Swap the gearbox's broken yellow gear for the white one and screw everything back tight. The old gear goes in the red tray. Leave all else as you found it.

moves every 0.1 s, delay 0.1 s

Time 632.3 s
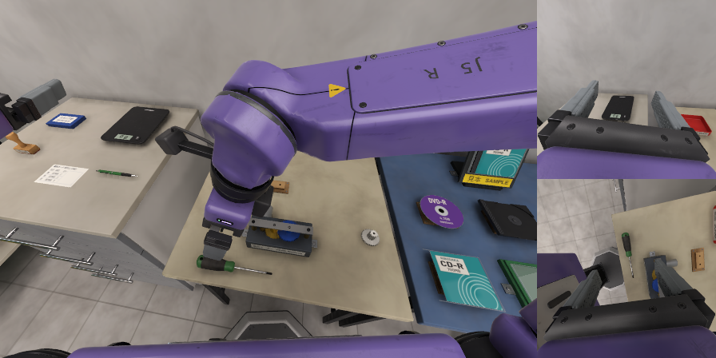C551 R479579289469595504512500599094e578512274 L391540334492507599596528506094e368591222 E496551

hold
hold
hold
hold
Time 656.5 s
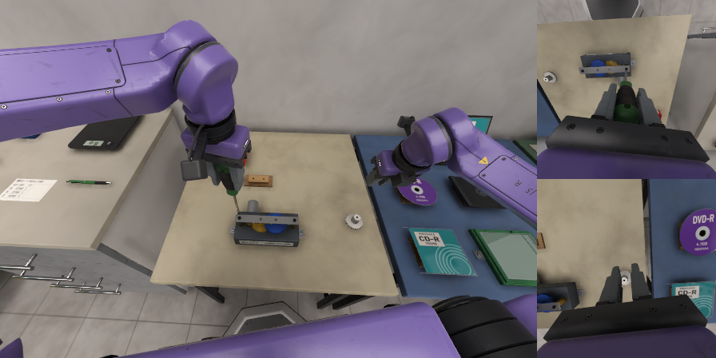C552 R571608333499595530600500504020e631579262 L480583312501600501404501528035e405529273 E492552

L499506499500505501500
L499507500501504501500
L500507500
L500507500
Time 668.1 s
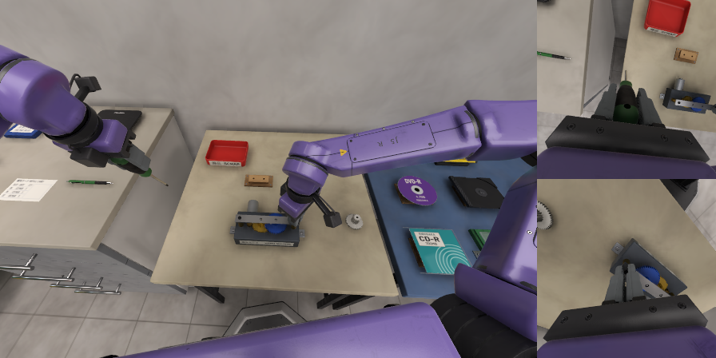C552 R518623311500600500431499427009e596539299 L427584325502595531600500495035e376540241 E492552

R501499500500565499500
R500500500500572499500
R500500500500574500500
R500500500501574500500
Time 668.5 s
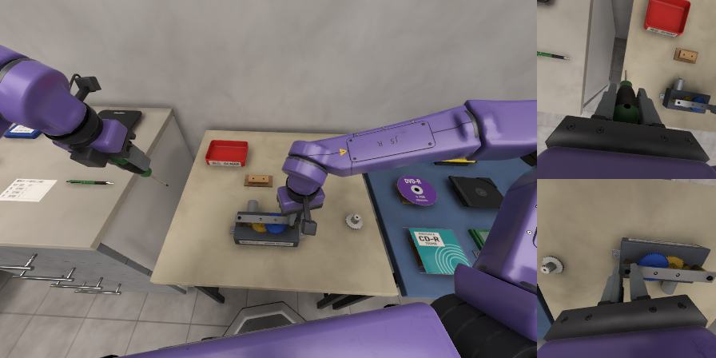C552 R518623311500600500400500498016e596540299 L427584325502595531600500495035e376540241 E492552

R500500500501574500500
R500500500500573500500
R500500499500573500500
R500500500500574500500
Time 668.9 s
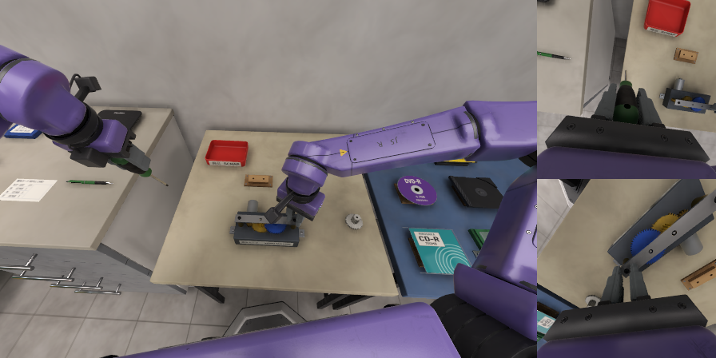C552 R518623311500600500430500572016e596540299 L427584325502595531600500495035e376540241 E492552

R500500500500574500500
R500500500500574500500
R500499500500574500500
R500499500501574500500
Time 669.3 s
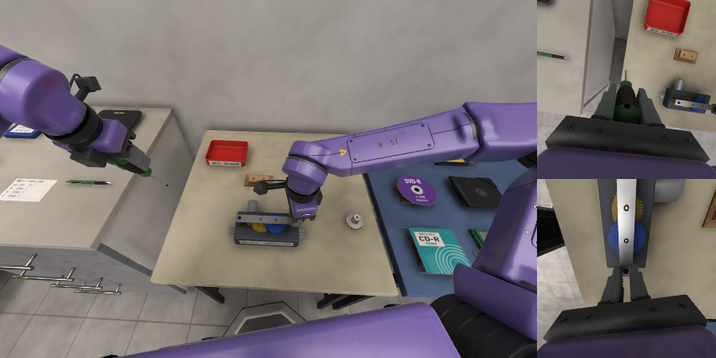C552 R518623311500600500496500600016e596541300 L427584325502595531600500495035e376540241 E492552

R500500500501574500500
R500500499500573500500
R500500499500573500500
R500500500500574500500
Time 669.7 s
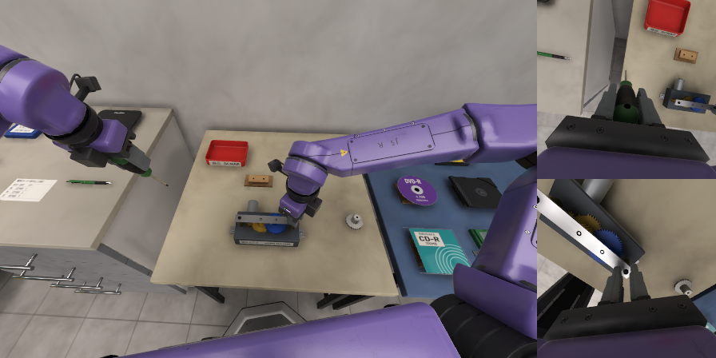C552 R518623311500600500571500571016e597542300 L427584325502595531600500495035e376540241 E492552

R500500500500574500500
R500500500500574500500
R500500500500574500500
R500500500500574500500
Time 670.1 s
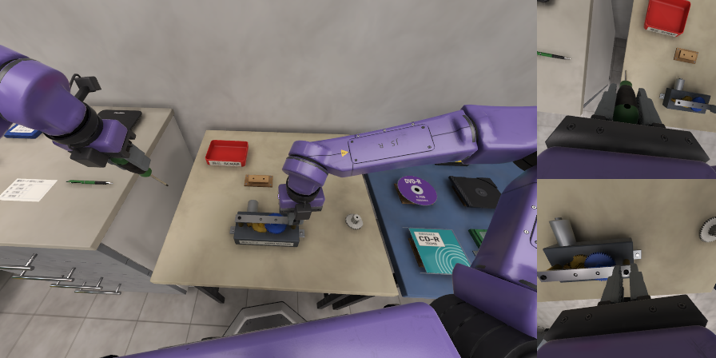C552 R518623311500600500599500485016e597543300 L427584325502595531600500495035e376540241 E492552

R500500500500574500500e499500500
R500500500500573500500
R500500500500573500500
R500500499500573500500
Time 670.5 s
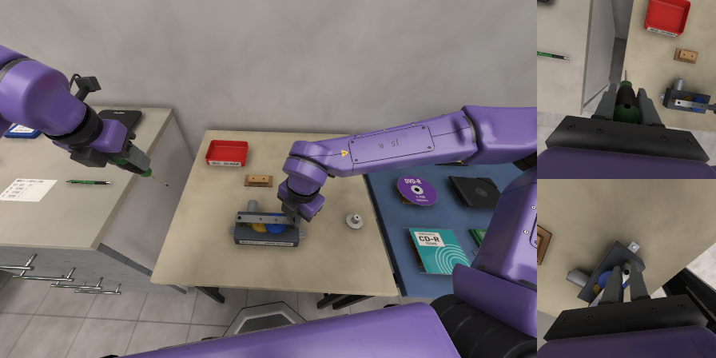C552 R518623311500600500565500424016e597543300 L427584325502595531600500495035e376540241 E492552

R500500499500574500500
R500500500500570500500
R500500500500551500500
R500500500500525500491
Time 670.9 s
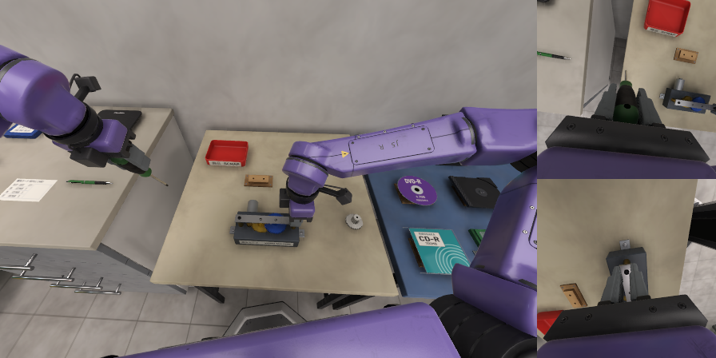C552 R518623311500600500483500401016e598544301 L427584325502595531600500495035e376540241 E492552

R500500500500488500500
R500499500500458500500
R500499500500438500500
R500499500500429500500
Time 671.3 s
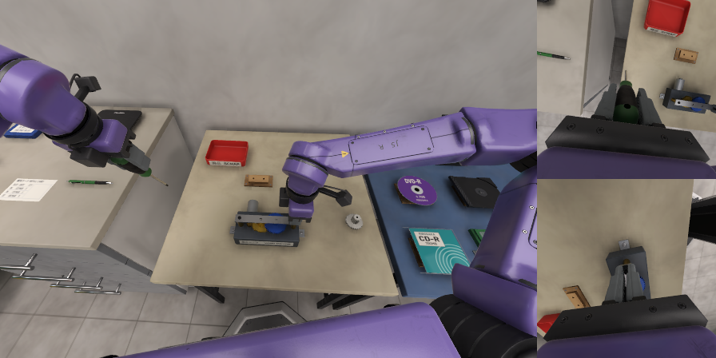C552 R518623311500600500502500400008e598544301 L427584325502595531600500495035e376540241 E492552

R500499500500427500500
R500499500500426500500
R500499500500426500500
R500499500500426500500
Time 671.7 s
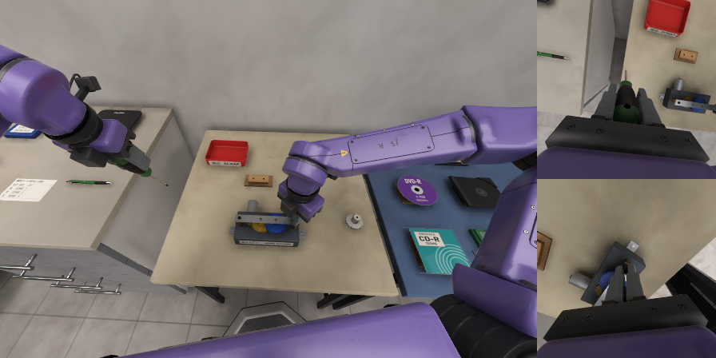C552 R518623311500600500574500433008e597543300 L427584325502595531600500495035e376540241 E492552

R500499500500426500500
R500499500501426500500
R500499500501426500500
R500499500500427500500
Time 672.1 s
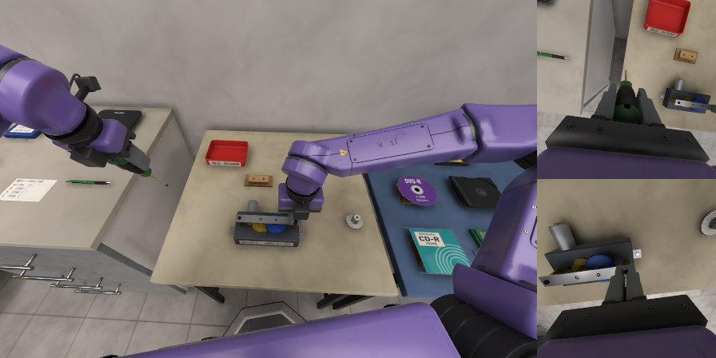C552 R518623311500600500598500520008e596542300 L427584325502595531600500495035e376540241 E492552

R501499500500427500500
R501499500500427500500
R501499500500426500500
R501499500500426500500
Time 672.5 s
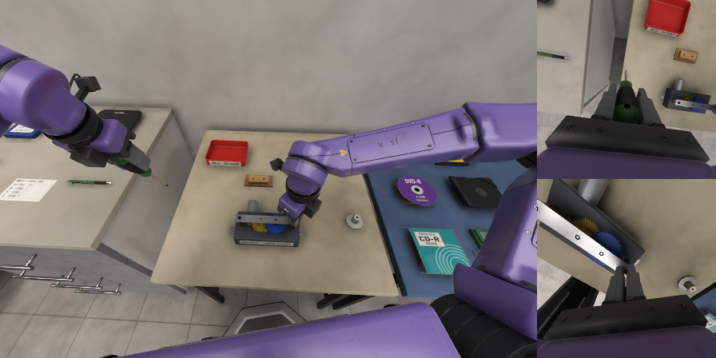C552 R518623311500600500561500579008e596541300 L427584325502595531600500495035e376540241 E492552

R501499500500426500500
R501499500500426500500
R501499500500426500500
R501499500500426500500
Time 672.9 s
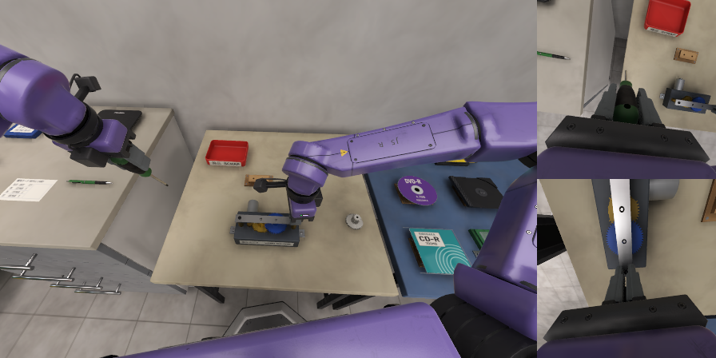C552 R518623311500600500482500598008e596540299 L427584325502595531600500495035e376540241 E492552

R501499500500426500500
R501499500500426500500
R501499500500426500500
R501499500500427500500
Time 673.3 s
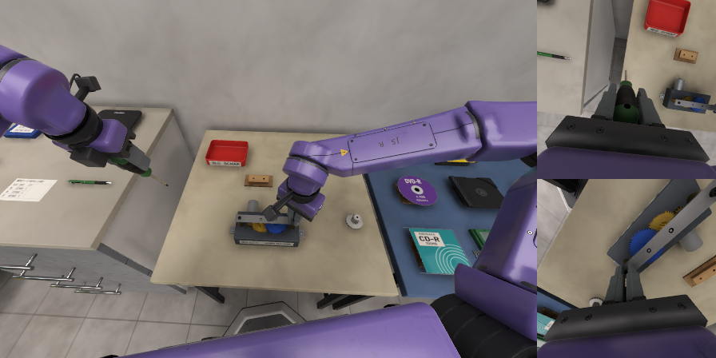C552 R518623311500600500415500553008e596540299 L427584325502595531600500495035e376540241 E492552

R500499500500427500500
R500499500500427499500
R500499500501426500500
R500499500501430500500
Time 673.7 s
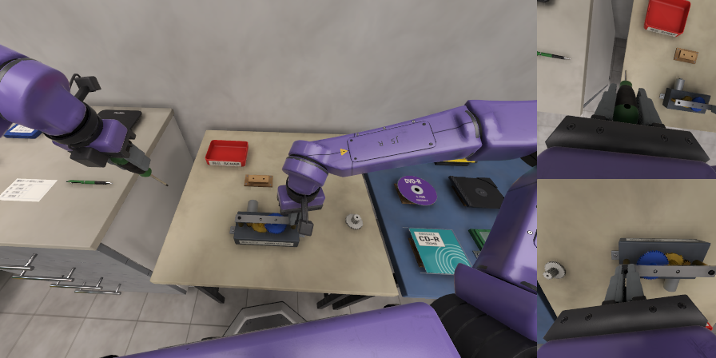C552 R518623311500600500403500474008e596540299 L427584325502595531600500495035e376540241 E492552

R500499500500449500500
R501499500500471500500
hold
hold
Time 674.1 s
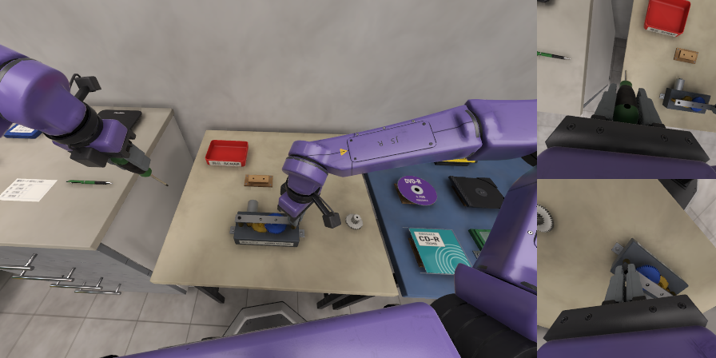C552 R518623311500600500431500428008e596539299 L427584325502595531600500495035e376540241 E492552

hold
hold
R500499500500524499508
R500499500500547499500
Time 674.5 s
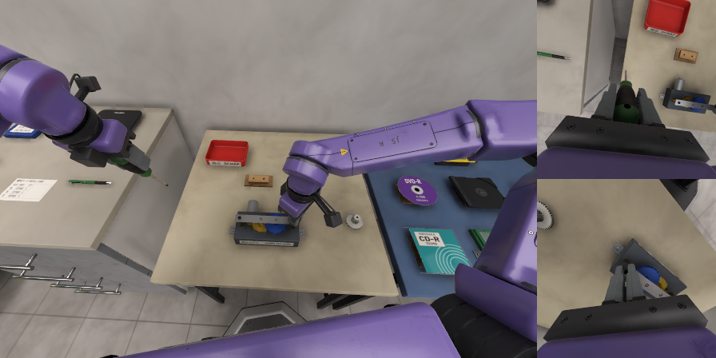C552 R518623311500600500429500430015e596539299 L427584325502595531600500495035e376540241 E492552

R500499500500565499500
R500500500500571500500
R500500500500573500500
R501500500500574500500
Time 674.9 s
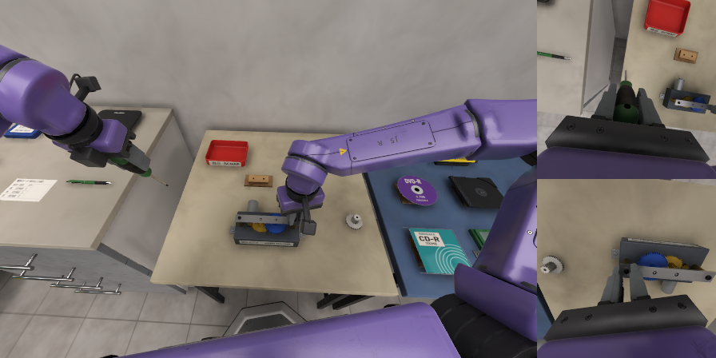C552 R518623311500600500401500487016e595539299 L427584325502595531600500495035e376540241 E492552

R501500500500574500500
R500501500500574500500
R500501500500574500500
R500500500500573500500
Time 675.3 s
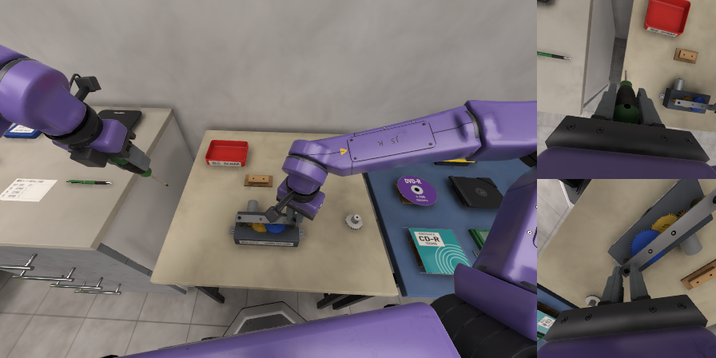C552 R518623311500600500424500565016e596540299 L427584325502595531600500495035e376540241 E492552

R500500500501573500500
R500500500501573500500
R500500499500574500500
R500500499500574500500
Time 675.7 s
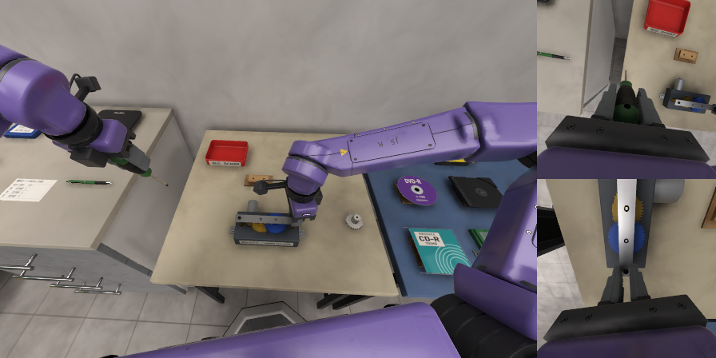C552 R518623311500600500506500600016e596541300 L427584325502595531600500495035e376540241 E492552

R500500500500574500500
R500500500500574500500
R500500500500574500500
R500500500500574500500
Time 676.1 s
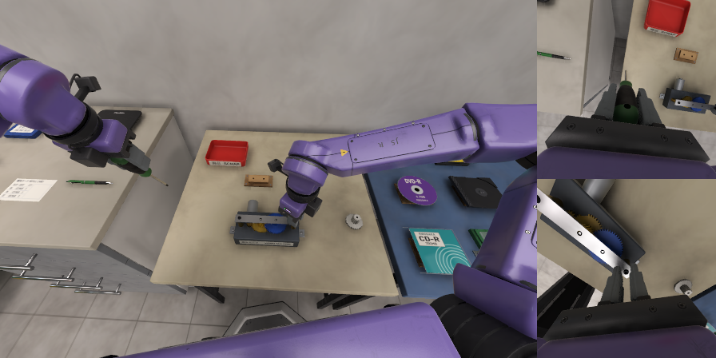C552 R518623311500600500571500571016e597542300 L427584325502595531600500495035e376540241 E492552

R500500500500574500500
R500500500500574500500
R500500500500574500500e500499500
R500500500500573500500
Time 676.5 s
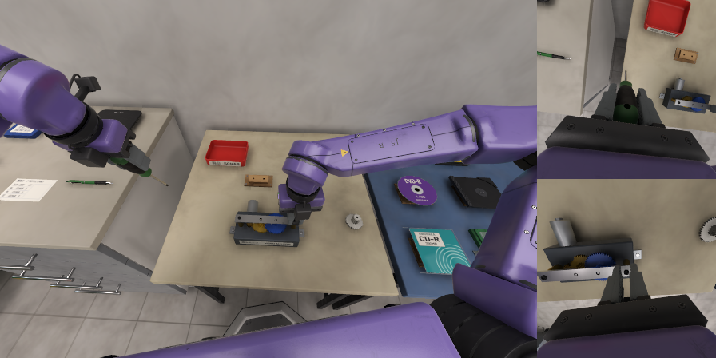C552 R518623311500600500600500496016e597543300 L427584325502595531600500495035e376540241 E492552

R500500500500573500500
R500499500500573500500
R500499500500574500500
R500500500500574500500
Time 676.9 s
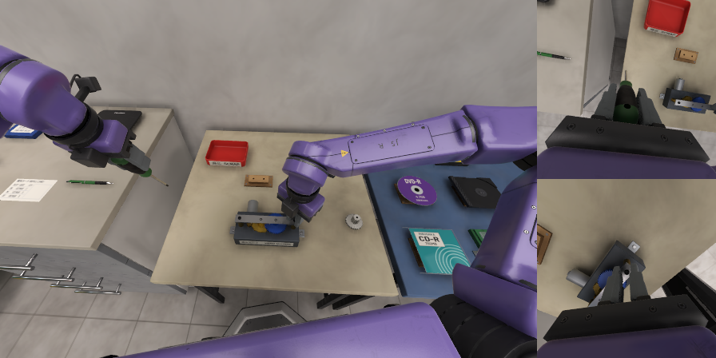C552 R518623311500600500565500424016e597543300 L427584325502595531600500495035e376540241 E492552

R500500499500574500500
R501500499500570500500
R501500499500551500500
R500500500500525500491
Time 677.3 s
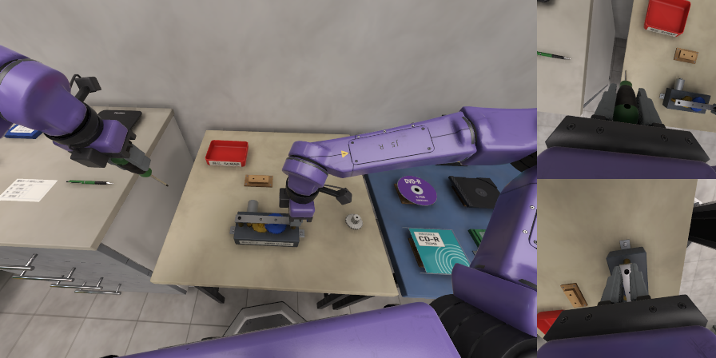C552 R518623311500600500489500401016e597544301 L427584325502595531600500495035e376540241 E492552

R500500500500488500500
R500500501500457500500
R500500500500437500500
R500500500500429500500
